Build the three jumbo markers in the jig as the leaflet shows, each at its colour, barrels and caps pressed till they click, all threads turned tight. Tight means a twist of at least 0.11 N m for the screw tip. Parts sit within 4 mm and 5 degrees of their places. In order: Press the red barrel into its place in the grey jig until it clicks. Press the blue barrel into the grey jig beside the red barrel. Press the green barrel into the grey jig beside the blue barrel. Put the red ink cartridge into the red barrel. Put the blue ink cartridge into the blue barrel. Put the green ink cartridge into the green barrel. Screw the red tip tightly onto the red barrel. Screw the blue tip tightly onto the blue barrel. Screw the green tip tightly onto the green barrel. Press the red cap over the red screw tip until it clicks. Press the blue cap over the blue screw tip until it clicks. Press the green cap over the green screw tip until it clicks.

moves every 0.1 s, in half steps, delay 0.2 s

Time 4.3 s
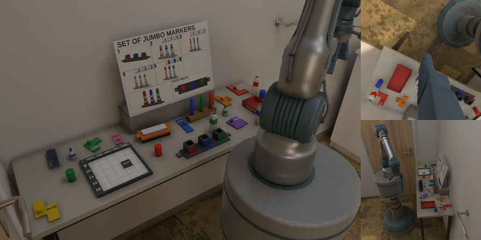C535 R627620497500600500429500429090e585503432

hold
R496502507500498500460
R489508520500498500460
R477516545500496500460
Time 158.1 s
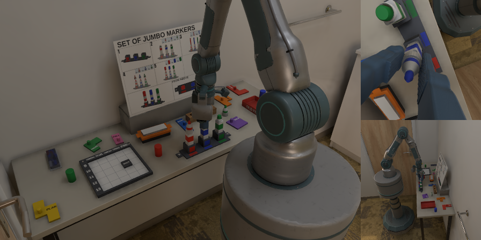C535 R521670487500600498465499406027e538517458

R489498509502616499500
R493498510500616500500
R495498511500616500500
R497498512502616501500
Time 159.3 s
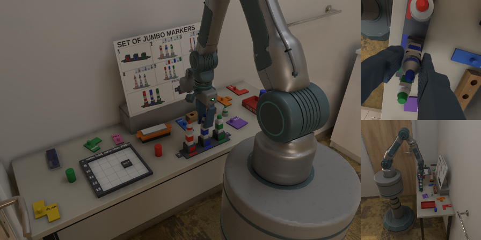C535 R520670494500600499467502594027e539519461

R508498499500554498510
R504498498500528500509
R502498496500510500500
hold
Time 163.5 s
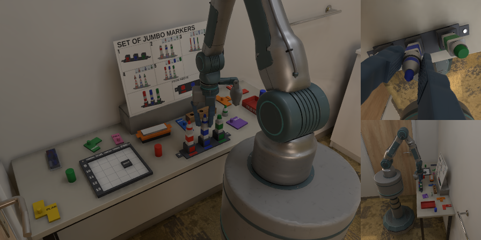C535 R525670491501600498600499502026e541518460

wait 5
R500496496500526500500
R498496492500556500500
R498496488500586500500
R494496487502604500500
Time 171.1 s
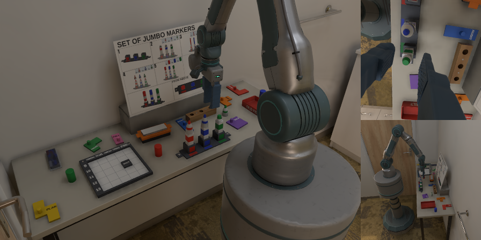C535 R527653505500600499446501584040e548512454

R530524550501398501500
R530524550501396502500
R530526552500398500500
R529526552502398499500
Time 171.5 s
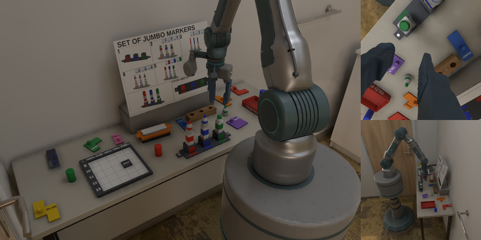C535 R533659516499600499404500527040e550517463

R529526551502398500500
R530524552502398502500
R529524553502398501500
R529524551502398501500
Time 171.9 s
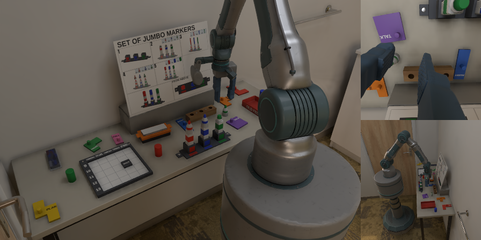C535 R539664527500600499410499457040e552524472

R527526548503402500500
R524536538503422500500
R515544526502444499500
R508538512502470499500
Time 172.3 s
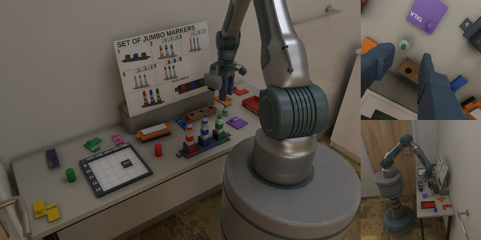C535 R544671537499600499455499411040e555531480

R503524503
R501508497
hold
hold
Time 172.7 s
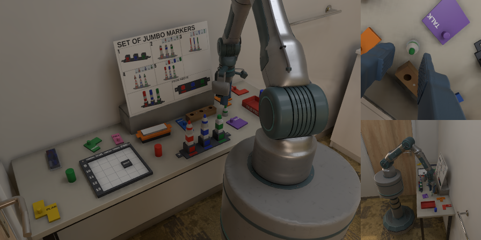C535 R545677539500600500467500406040e555536484

hold
R501508496
R502522495
R503540497
R503550501
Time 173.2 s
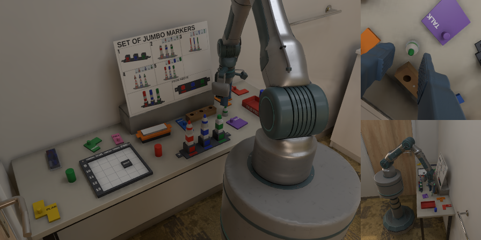C535 R546679538500600500467500406040e555537485

R503554501
R503550501
R502536499
R499522498
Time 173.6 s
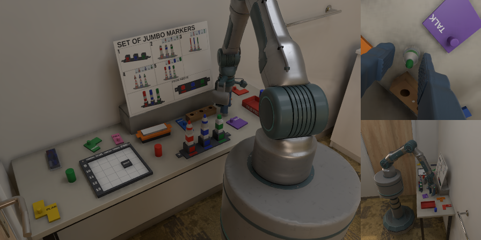C535 R546690539500600499467499406040e555544490

hold
R499500498
hold
R501498497499500498482
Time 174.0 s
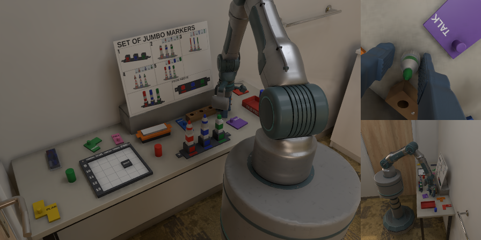C535 R546693540500600500467500406040e554547491

hold
hold
hold
hold
hold
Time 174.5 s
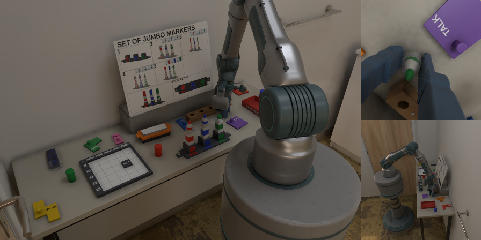C535 R546693539501600499467500406027e554547492

R499498498500500500493
R499498498500500500504
hold
hold
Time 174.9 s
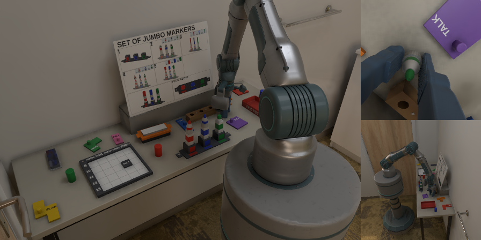C535 R546693539501600499467499406027e554547492

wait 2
R501486497
R501470497
R500442494503496501500
R497422486503488501500
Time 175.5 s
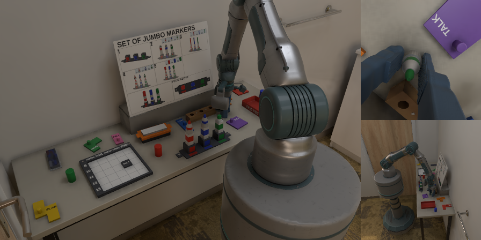C535 R546692539501600499467499406027e554545491

R495410468500464500500
R491414451498440501500
R489430435498420500500
R488448425500410500500
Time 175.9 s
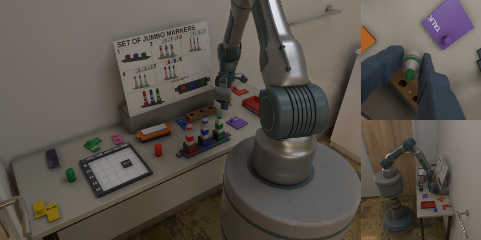C535 R546677535500600500483500401027e555532481

R487460421500406500500
R487462424500406500500
R487462424498408499500
R488462423498408499500
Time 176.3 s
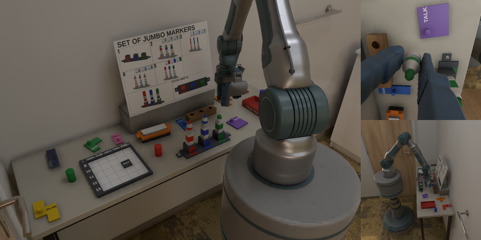C535 R543667521500600501544501410027e554521469

R487462422498406499500
R489466425500410500500
R490490441500430500500
R494514459500452500500
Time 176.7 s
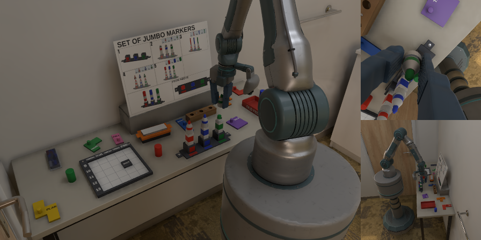C535 R541660506500600501590500456027e554513457

R496524478498474501500
R498518492
R501508496500500500500
hold
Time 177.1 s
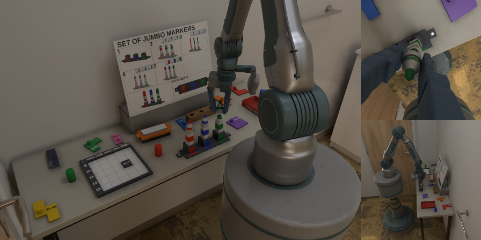C535 R539662499500600500599500485027e552513458

hold
hold
hold
R500500498
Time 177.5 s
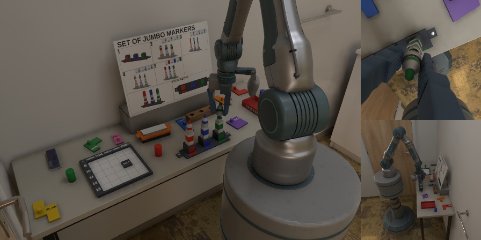C535 R540663499500600500599500485027e552513458

R500504500502500498500
R500506500
R500508498
R501508496
R501510496
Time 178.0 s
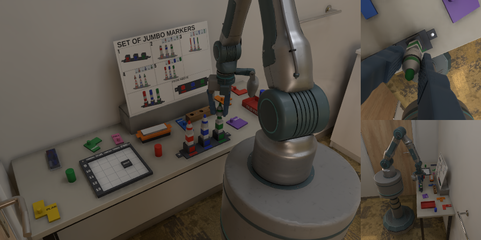C535 R540664499501600501599499485027e551514459

R500508498
R500508498
R500506498
R500506498
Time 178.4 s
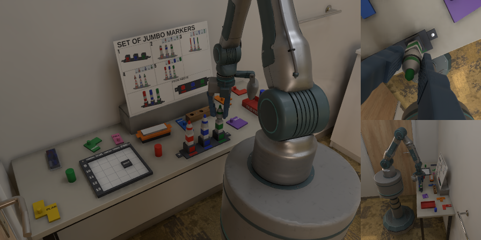C535 R540666499501600501599499485027e551516461

R500506498
R499506496
R501504496
R502502498
